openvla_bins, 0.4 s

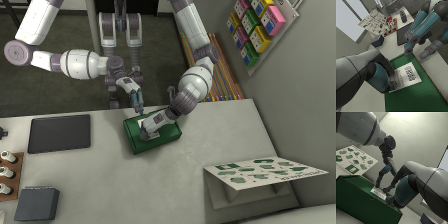R -140 -9 998, 23 95 23, 43 11 -90, 26, tips 22 25 153, 22 88 155, 9 55 92. L -80 94 987, -16 49 86, 86 -36 37, 26, tips 21 -35 153, 29 -81 155, 6 -82 154. Base. Camera 1005, 16 -49 -86

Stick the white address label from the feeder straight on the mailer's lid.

70 147 92 160 118 130 50 128 128 128 128 128 128 127 127 129 118 104 135 128 128 128 56 128 128 128 128 128 128 128 128 128 128 128 128
